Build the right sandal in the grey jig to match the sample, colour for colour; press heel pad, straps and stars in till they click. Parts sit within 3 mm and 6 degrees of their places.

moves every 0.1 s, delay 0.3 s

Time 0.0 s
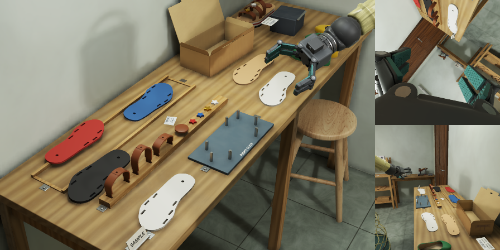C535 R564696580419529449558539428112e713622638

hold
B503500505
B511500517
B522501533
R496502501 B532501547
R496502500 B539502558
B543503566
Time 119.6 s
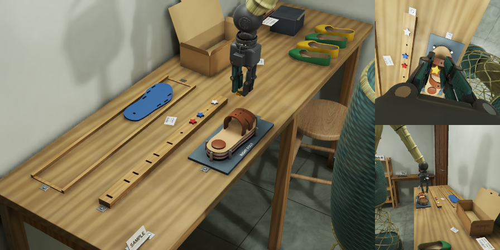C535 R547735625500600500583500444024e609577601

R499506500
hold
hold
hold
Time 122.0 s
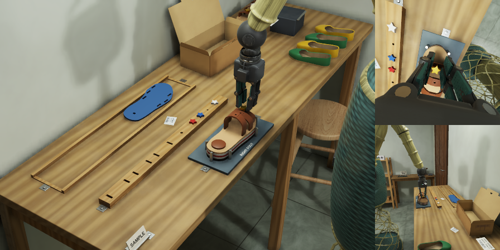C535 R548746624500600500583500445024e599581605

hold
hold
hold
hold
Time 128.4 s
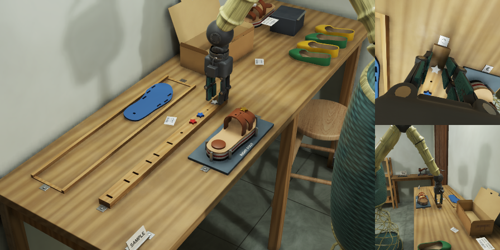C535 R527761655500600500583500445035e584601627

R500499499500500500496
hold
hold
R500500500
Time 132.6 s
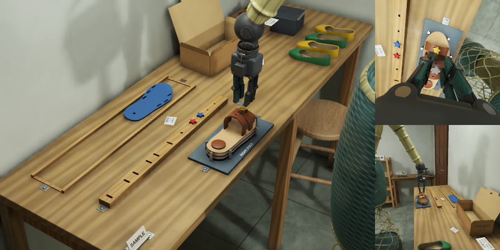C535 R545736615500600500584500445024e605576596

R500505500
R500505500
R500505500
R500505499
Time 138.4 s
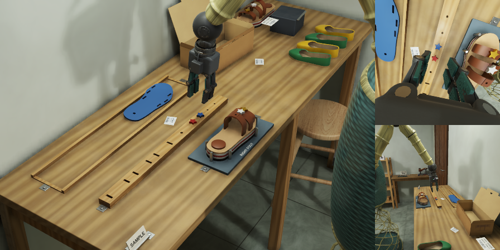C535 R509744628497600501583503445042e580590602

R500511500
R500507499
hold
hold
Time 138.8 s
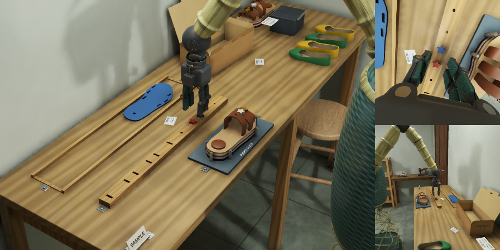C535 R508753628501600500584499445042e573597606

hold
hold
R500500500
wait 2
R500507499500500500493
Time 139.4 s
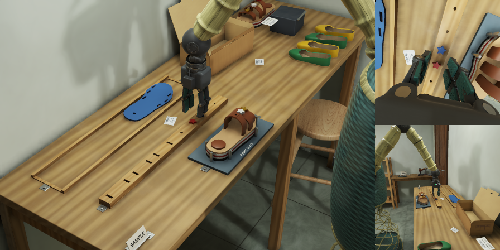C535 R508754628500600500584500445042e573597606

R501514498
R501515498
R500512499
R500508500
R501506500
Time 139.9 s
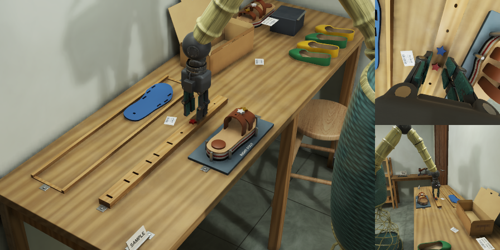C535 R508758627500600500584500445035e570599607

hold
hold
R500499499500500500496
hold
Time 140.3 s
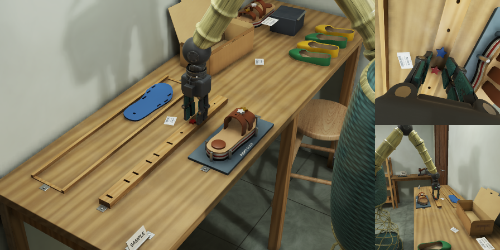C535 R509761627500600500584500445035e569601607

R499500500
hold
R500500500
R500500500500500500496
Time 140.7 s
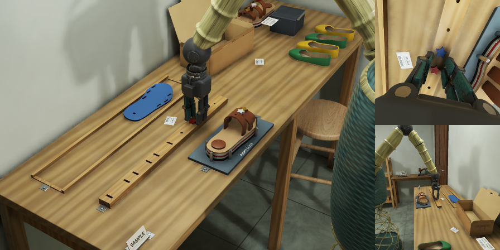C535 R509761627500600500584500445031e569601607

hold
R500500500500500500490
hold
hold
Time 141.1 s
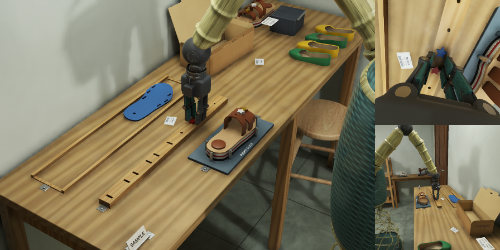C535 R508761627500600500584500445027e569601607

hold
hold
R500500499500500500490
hold
hold
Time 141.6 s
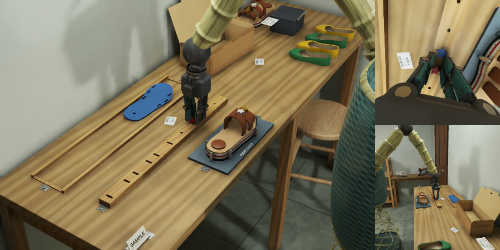C535 R508761627500600500584500445024e569601607

hold
R500492500
R501483500
R502471499
R502462498e525479494
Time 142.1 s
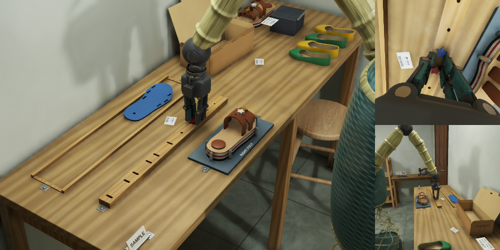C535 R509761627500600500584500445024e569600607

R505455496e531475492
R510452494500501500500e534473488
R517453490
R524459485
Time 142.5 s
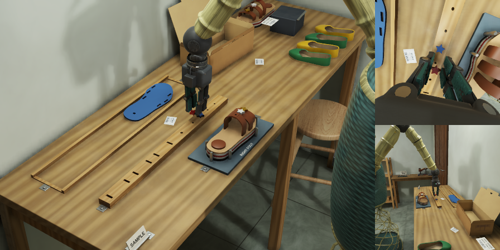C535 R509747627500600500584500445024e579592604

R533472480
R540484477e535480483
R543494475e531484485
R542500475e526487486
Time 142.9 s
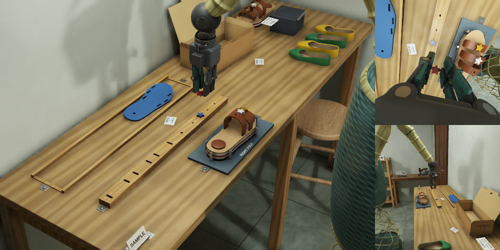C535 R517729622499600500583501444024e596580595

R535505478e518491489
R526508484
R514511492
R504512498
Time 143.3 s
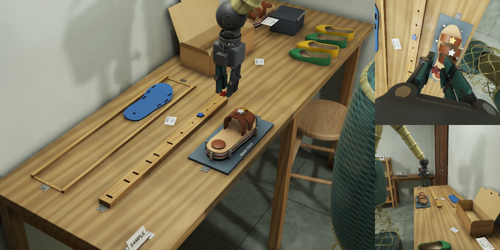C535 R535726611499600500583501444024e607574589

R500509500
R499506499
hold
hold
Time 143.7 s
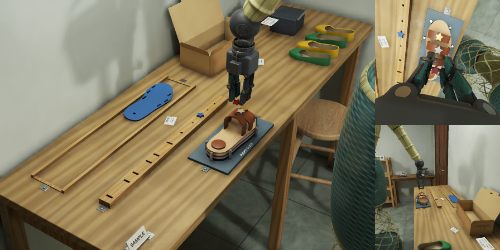C535 R541731608500600500583500444024e606574589

hold
hold
hold
R500500500
hold
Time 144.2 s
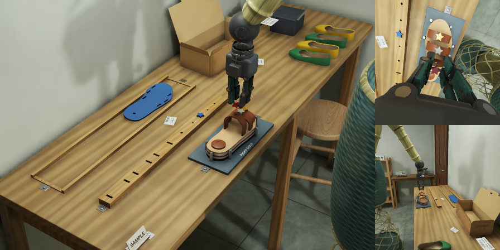C535 R541732608500600500583500444024e605574589

hold
R500501500
R500503500
R500504500
R500505500
R500505500
R500505500
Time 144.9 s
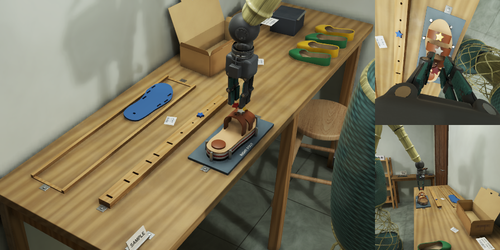C535 R541733608500600500583500444024e604575589

R500505500
R500505500
R500505500
R500505500
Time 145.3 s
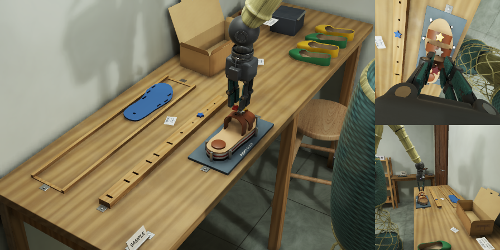C535 R541735608500600500583500444024e602576590

R500505499
R500505499
R500504500
R500505500
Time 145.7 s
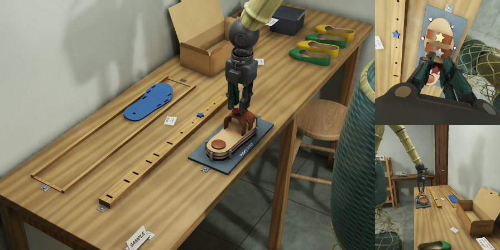C535 R541738608500600500583500444024e600577590

R500504500
hold
hold
hold
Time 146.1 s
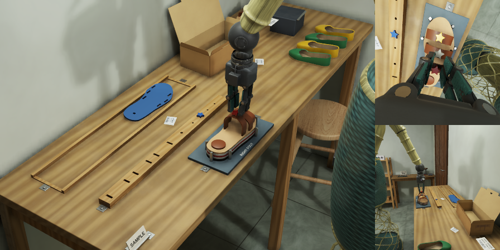C535 R541740608500600500583500445024e598578591

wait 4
R500500500500500500510
R500500500500500499509
hold
hold
hold
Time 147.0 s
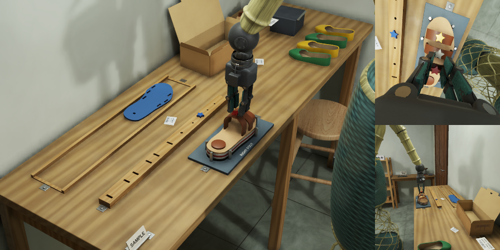C535 R541740608501600500583499444033e598578591

R500495499
R500491499
R501492500
hold
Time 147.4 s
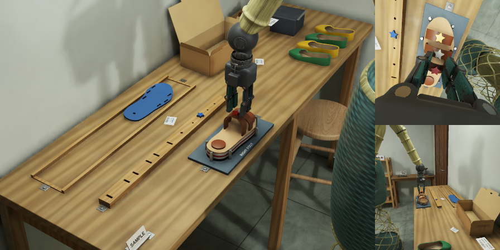C535 R541739608501600500583499444033e598577590

hold
hold
R500499499500500500467
hold
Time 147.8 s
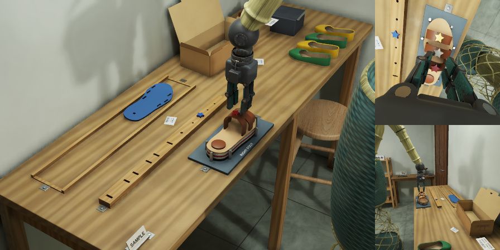C535 R541737608501600500583499444033e600577590

hold
hold
hold
R500503500
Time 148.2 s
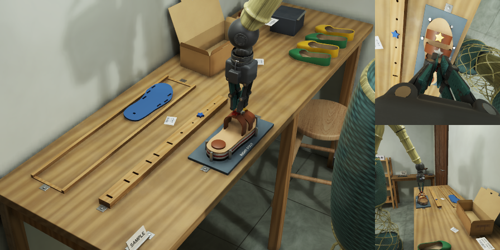C535 R541737608501600500583499444000e600576590

R499506500
R499508500
R500508500
R501507499
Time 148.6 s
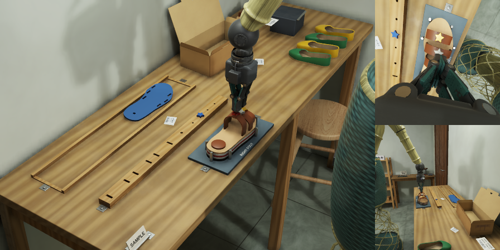C535 R541738608501600500583499444000e599577590

R501510499
R501513499
R501516499
R501517499
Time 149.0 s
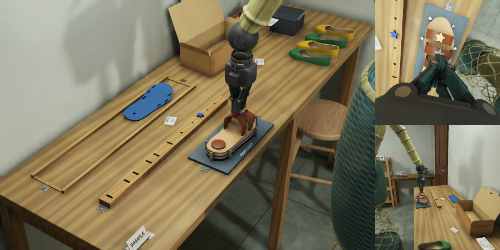C535 R541739608500600500583500444000e597578591

hold
hold
R501507499
R500496499501500499510
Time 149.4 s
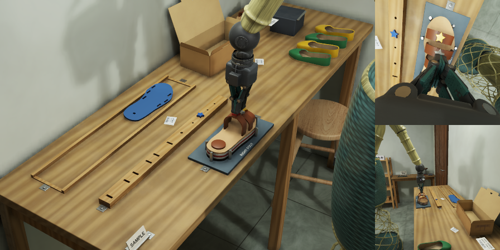C535 R541740608499600499583500444000e598578592

R500476498502500501505e522488487
R499458496502500504540
R499460492502500506540
R496474490502500506540
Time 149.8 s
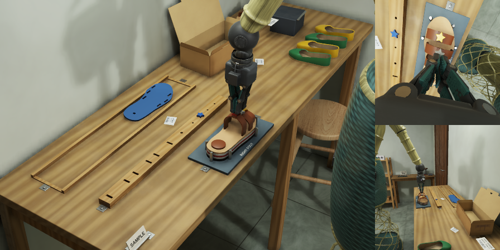C535 R540736608499600500583501444013e602576589

R494482490501500506529
R495482489501500506500e525494502
R497481488501500506527e534498530
R494483486501500507500e537504554
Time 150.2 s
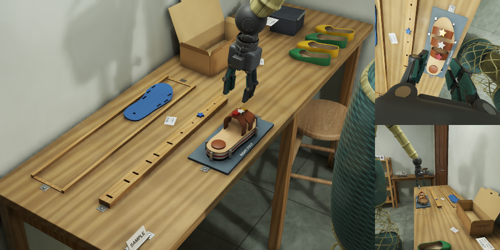C535 R539723604490599502583510444053e616570582

R491486484501500508500e531508556
R491486481501500508500e524509545
R491485479502500507500e517508531
R492487481501500505500e509504515
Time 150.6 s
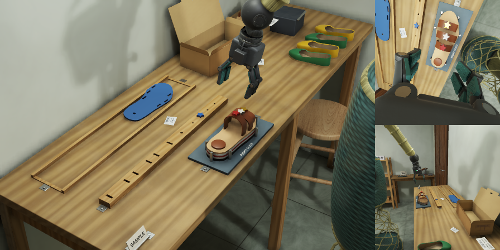C535 R536715598479598505581520445080e630571599

R493492484500500503500e503501505
R496496491e500500502
R499499497e500501502
Re501500501
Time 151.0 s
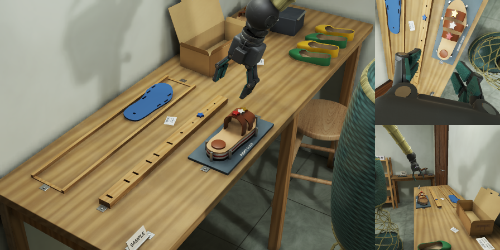C535 R533710590472596507579527445080e635573607

hold
hold
hold
hold
